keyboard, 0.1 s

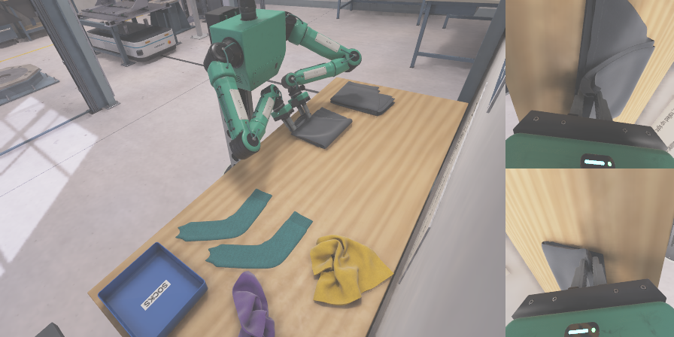R 120 807 1183, 49 82 -30, -63 57 53, 12. L 208 809 1285, 40 81 -43, 63 -58 -52, 20. Base. Camera 1646, -7 67 74, 99 10 0

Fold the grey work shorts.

R> a1 r1 w1 z18 L> a1 r1 i1 z10
